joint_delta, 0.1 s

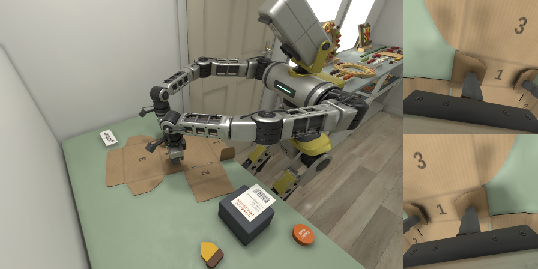R joints 92 26 -101 61 104 -77 35, 575 -160 24, 1 15 -99, -4 -99 -15, 0. L joints 90 -1 -101 38 106 -79 36, 581 -2 24, 0 -15 -99, -4 -99 15, 0. Torso joints 327. Base. Camera 688 545 580, -30 -73 -61, -93 37 1

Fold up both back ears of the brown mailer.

R500490495495491495506501 L498485496481492491498500 B500500500
